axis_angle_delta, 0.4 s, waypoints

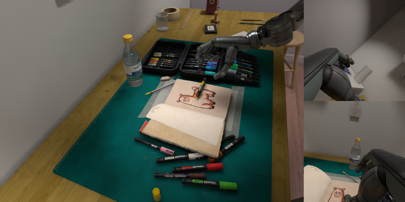R 382 -598 148, 58 8 -81, 61 -70 37, 40, tips 18 13 145, 19 90 134, 7 52 89, -12 48 79, -25 46 71. L 648 353 252, 68 -73 0, -72 -67 -20, 114, tips 18 13 147, 25 -124 148, 5 -124 149, -15 -125 145, -33 -123 122. Camera 673 -24 589, -9 -72 -68, -97 21 -9

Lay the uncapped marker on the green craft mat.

right position: -1.9 -1.9 -7.7; rotation: -0.31 0.32 0.89 11.5; gripper: 1.9; thumb: 0.1 1.7 -1.7; index: 0.2 -1.2 -0.4; middle: 0.0 0.0 0.0; ring: 0.0 0.0 0.0; little: 0.0 -0.1 0.0
left position: 0.0 0.0 0.0; rotation: -0.55 -0.81 0.19 0.1
